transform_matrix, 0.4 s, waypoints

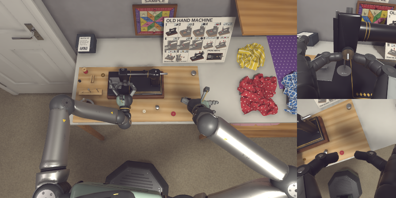R 542 -270 307, 57 0 -82, -13 -99 -9, 28, tips 0 -24 129, 23 99 133, 0 22 131, -23 101 131. L 667 106 145, 99 16 5, 16 -99 1, 17, tips 0 21 129, 23 -78 145, 0 -15 131, -23 -85 143. Base. Camera 205 -100 1199, 34 5 -94, 12 -99 -1
right matrix: 0.813 -0.135 0.566 0.542 -0.161 -0.987 -0.004 -0.270 0.559 -0.087 -0.824 0.307; gripper: 0.028; thumb: 0.000 -0.024 0.129; index: 0.023 0.099 0.133; middle: 0.000 0.022 0.131; ring: -0.023 0.101 0.131
left matrix: -0.052 0.158 0.986 0.667 -0.001 -0.987 0.158 0.106 0.999 0.007 0.051 0.145; gripper: 0.017; thumb: 0.000 0.021 0.129; index: 0.023 -0.078 0.145; middle: 0.000 -0.015 0.131; ring: -0.023 -0.085 0.143
base: 0.000 0.000 0.000

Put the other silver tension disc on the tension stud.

right matrix: 0.813 -0.135 0.566 0.542 -0.160 -0.987 -0.005 -0.270 0.559 -0.087 -0.824 0.307; index: 0.023 0.103 0.129; middle: 0.000 0.021 0.131; ring: -0.023 0.103 0.129
left matrix: -0.051 0.157 0.986 0.671 -0.001 -0.988 0.157 0.106 0.999 0.007 0.050 0.146; gripper: 0.003; thumb: 0.000 0.015 0.127; index: 0.023 -0.079 0.144; middle: 0.000 -0.005 0.126; ring: -0.023 -0.089 0.140
